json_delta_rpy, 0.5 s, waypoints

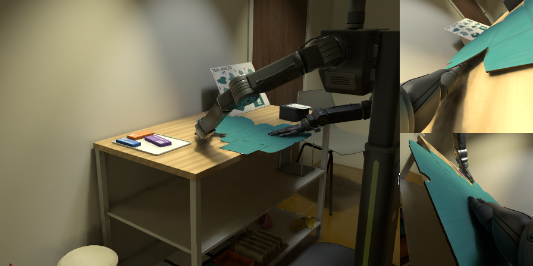R 349 -68 758, 27 19 -94, 78 54 33, 28, tips 46 87 62, 22 123 78, 3 133 81, -15 124 79, -34 104 70. L 617 203 768, 26 -27 -93, -64 67 -38, 23, tips 47 -87 63, 22 -118 85, 3 -128 86, -15 -122 82, -33 -102 74. Base. Camera -521 1587 1339, 62 -73 -27, -76 -64 -1

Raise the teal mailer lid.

{"right": {"position": {"x": -0.4, "y": -0.4, "z": -6.5}, "rotation": {"roll": -1.2, "pitch": 2.2, "yaw": 0.1}, "grip": 0.17, "thumb": {"thumb_x": 1.0, "thumb_y": 0.0, "thumb_z": 0.0}, "index": {"index_x": 1.2, "index_y": -7.6, "index_z": 8.8}, "middle": {"middle_x": 1.0, "middle_y": -8.0, "middle_z": 9.0}, "ring": {"ring_x": -2.1, "ring_y": -3.5, "ring_z": 1.7}, "little": {"little_x": 0.0, "little_y": -2.4, "little_z": 1.4}}, "left": {"position": {"x": 1.2, "y": -28.6, "z": 0.1}, "rotation": {"roll": 0.4, "pitch": 0.3, "yaw": 0.0}, "grip": 0.30, "thumb": {"thumb_x": 0.6, "thumb_y": -0.1, "thumb_z": -2.0}, "index": {"index_x": 0.0, "index_y": -1.2, "index_z": -1.4}, "middle": {"middle_x": 0.0, "middle_y": -0.1, "middle_z": -0.1}, "ring": {"ring_x": 0.1, "ring_y": -0.4, "ring_z": -0.2}, "little": {"little_x": -0.4, "little_y": -1.2, "little_z": -2.3}}}
